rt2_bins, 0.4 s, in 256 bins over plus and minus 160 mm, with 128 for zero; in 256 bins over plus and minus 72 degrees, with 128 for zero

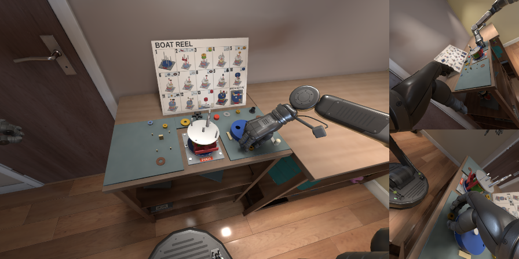R 395 -310 24, 0 0 -100, 0 100 0, 28, tips 15 25 125, 24 69 125, 6 68 125, -10 40 66, -21 39 60. L 388 344 186, 21 -45 -87, -37 78 -50, 96, tips 15 12 123, 21 -106 124, 4 -106 125, -13 -107 122, -28 -104 102. Base. Head -13 40. Camera 156 -19 460, 63 -17 -76, -22 -97 4

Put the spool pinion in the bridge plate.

0 128 128 127 128 128 128 209 128 133 128 128 124 128 128 125 128 128 128 128 128 128 128 128 128 128 128 128 128 0 128 128 128 128 128 128 128 128 128 128 128 128 128 128 128 128 128 128 128 128
